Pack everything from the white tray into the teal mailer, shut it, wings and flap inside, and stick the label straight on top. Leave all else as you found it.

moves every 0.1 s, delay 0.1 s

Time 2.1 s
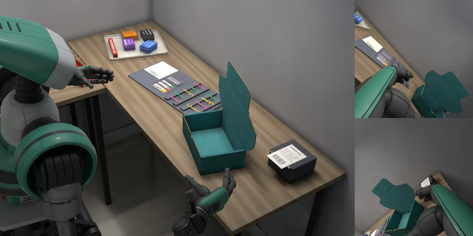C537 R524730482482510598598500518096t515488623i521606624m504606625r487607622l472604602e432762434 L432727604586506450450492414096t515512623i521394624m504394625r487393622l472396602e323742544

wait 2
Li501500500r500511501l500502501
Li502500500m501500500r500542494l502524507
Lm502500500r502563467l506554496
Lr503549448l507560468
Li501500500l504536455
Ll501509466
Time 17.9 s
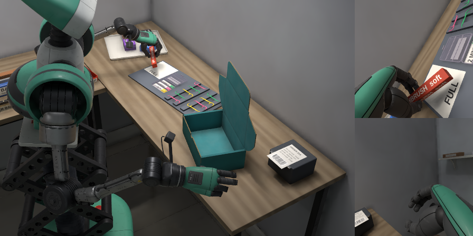C537 R537732482569558544571459443024t515527624i524566625m506566625r490541566l478539559e415758490 L481763707518595526403522487017t515470624i524438625m507437625r490457556l478459551e369741673

L540500457499503494500
L539499456499503494500
L537498454499503495500
L535497453499503495500e531516492
L533496451498503496500e532518488
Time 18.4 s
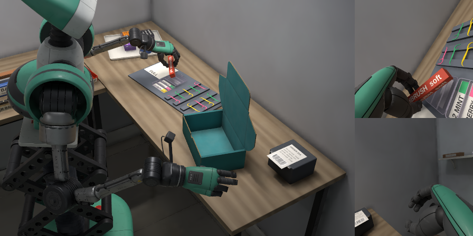C537 R537732482569558544571459443024t515527624i524566625m506566625r490541566l479539559e415758490 L499762687526593524405529492017t515470624i524438625m507437625r490457556l478459551e383748673

L531494450498502496500
L529493449498501497500
L527492447499501497500
L524491446499501498500
L522490446
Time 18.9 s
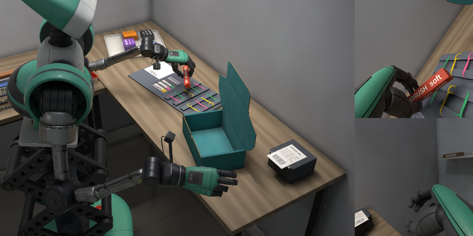C537 R537732482569558544571459443024t515527624i524566625m506566625r490541566l479539559e415758490 L514759660532592522406534494017t515470624i524438625m507437625r490457556l478459551e401756664

L520489445499500499500
L518488444499499500500
L517488444499498500500
L516488443499498501500
L515490441499498501500e540495475
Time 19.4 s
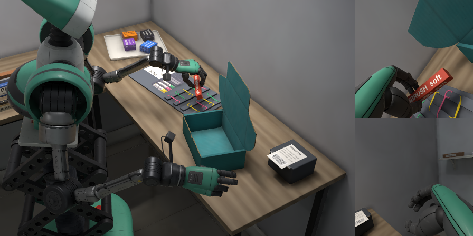C537 R537732482569558544571459443024t515527624i524566625m506566625r490541566l479539559e415758490 L524753632532592522407535492017t515470624i524438625m507437625r490457556l478459551e420759648

L514490440500497502500e545486487
L512492441501496502500e548479491
L512493440501496503500e548476484
L511497440501496504500e541479470
L511498440501495504500e533482456
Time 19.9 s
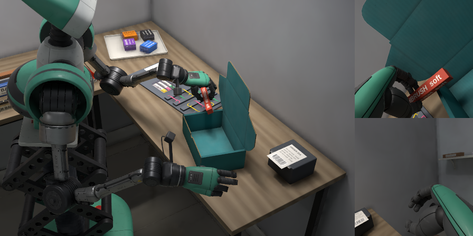C537 R537732482569558544571459443024t515527624i524566625m506566625r490541566l479539559e415758490 L531750602528593525406532486017t515470624i524438625m507437625r490457556l478459551e443750639

L510500439501495504500e529479453
L509501438501495504500e531470458
L507501446501496503500t503484495i498508498e529467466
L506501458501496503500e522471473
L503501474e513481482
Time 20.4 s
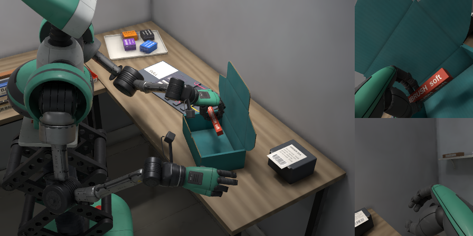C537 R537732482569558544571459442024t515527624i524566625m506566625r490541566l478539559e415758490 L536750574519593531406527478017t515469624i524437625m507437625r490457556l478459551e457736619

L501500489500499501500
L500500498
hold
hold
L503508500t501485496e502498504
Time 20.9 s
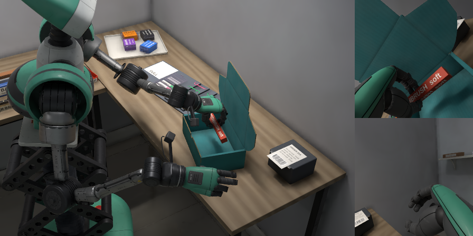C537 R537732482569558544571459443024t515527624i524566625m506566625r490541566l478539559e415758490 L536750570518593531406526476017t516469624i523437626m507437625r490457556l478459551e459734617

L507518501e505496507
L509525501e507494509
L510527501e507493508
L510528501e506493506
L509527501500501500500e504494504
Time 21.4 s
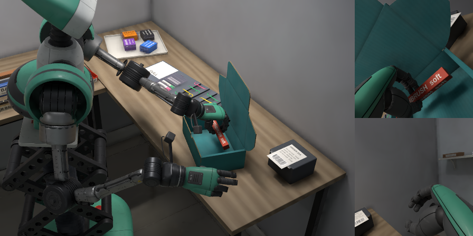C537 R537732482569558544571459443024t515527624i524566625m506566625r490541566l479539559e415758490 L540761570517593531406525476017t515469624i523437626m507437625r490457556l478459551e462731620

L505522501e502496502
L502516500e501497502
L500513500e501498501
L500513500e501499501
L500512499e501499500
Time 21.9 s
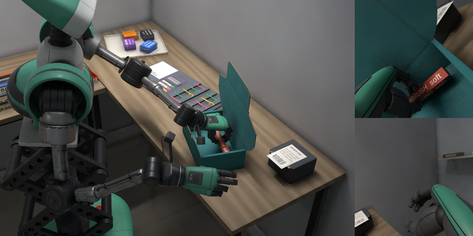C537 R537732482569558544571459443024t515527624i524566625m506566625r490541566l479539559e415758490 L542771571517593531406525477017t515469624i523437626m507437625r490457556l478459551e462730621

L500512499e501499500
hold
L500502500
hold
hold
